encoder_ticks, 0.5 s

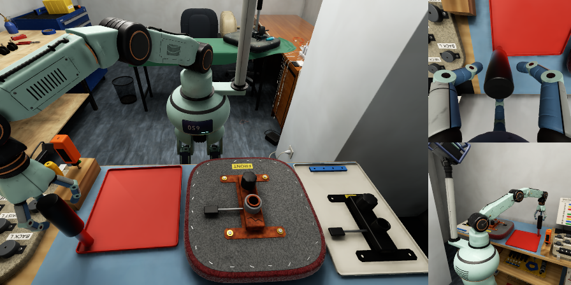R joints 29 57 41 3 78 -90, 600 -326 223, 1 0 -100, 48 88 0, 68, tips 0 -42 146, 37 21 146, -36 21 147. Torso joints 312. Base. Camera 864 54 679, -73 3 -68, 2 100 1
2373,2692,2516,2078,2932,1020,68,0,-42,146,37,21,146,-36,21,147,312,0,0,2048

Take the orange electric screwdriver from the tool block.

2424,2556,2634,2105,2937,1077,69,0,-43,146,38,21,146,-37,21,147,312,0,0,2048
